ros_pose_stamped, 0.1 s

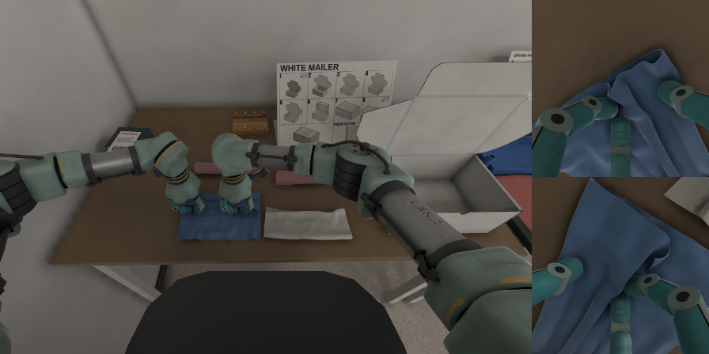R 488 85 16, 1 0 -100, -100 1 -1, 29, tips 0 -45 147, 9 6 147, -10 6 146. L 489 227 16, 2 0 -100, 100 -1 2, 30, tips 0 45 147, 10 -6 146, -11 -6 146. Base. Head 0 50. Camera 103 2 624, 64 0 -77, 0 -100 0
right_pose: {position: {x: 0.4883, y: 0.0846, z: 0.0161}, orientation: {x: -0.704, y: 0.711, z: -0.005, w: 0.005}}
right_gripper: {position: 0.0294}
right_thumb: {thumb_x: 0.0000, thumb_y: -0.0449, thumb_z: 0.1467}
right_index: {index_x: 0.0095, index_y: 0.0064, index_z: 0.1465}
right_middle: {middle_x: -0.0101, middle_y: 0.0059, middle_z: 0.1462}
left_pose: {position: {x: 0.4888, y: 0.2271, z: 0.0162}, orientation: {x: 0.709, y: 0.705, z: 0.007, w: 0.007}}
left_gripper: {position: 0.0297}
left_thumb: {thumb_x: 0.0000, thumb_y: 0.0450, thumb_z: 0.1466}
left_index: {index_x: 0.0100, index_y: -0.0057, index_z: 0.1464}
left_middle: {middle_x: -0.0106, middle_y: -0.0059, middle_z: 0.1463}
base: {forward: 0.0000, left: 0.0000, turn_left: 0.000}
head: {pan: 0.001, tilt: 0.872}

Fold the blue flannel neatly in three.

right_pose: {position: {x: 0.4888, y: 0.0846, z: 0.0204}, orientation: {x: -0.704, y: 0.710, z: -0.005, w: 0.005}}
right_gripper: {position: 0.0291}
right_thumb: {thumb_x: 0.0000, thumb_y: -0.0448, thumb_z: 0.1467}
right_index: {index_x: 0.0105, index_y: 0.0060, index_z: 0.1462}
right_middle: {middle_x: -0.0101, middle_y: 0.0057, middle_z: 0.1463}
left_pose: {position: {x: 0.4881, y: 0.2270, z: 0.0215}, orientation: {x: 0.709, y: 0.705, z: 0.007, w: 0.007}}
left_gripper: {position: 0.0299}
left_thumb: {thumb_x: 0.0000, thumb_y: 0.0452, thumb_z: 0.1467}
left_index: {index_x: 0.0103, index_y: -0.0057, index_z: 0.1467}
left_middle: {middle_x: -0.0104, middle_y: -0.0058, middle_z: 0.1463}
base: {forward: 0.0000, left: -0.0001, turn_left: 0.000}
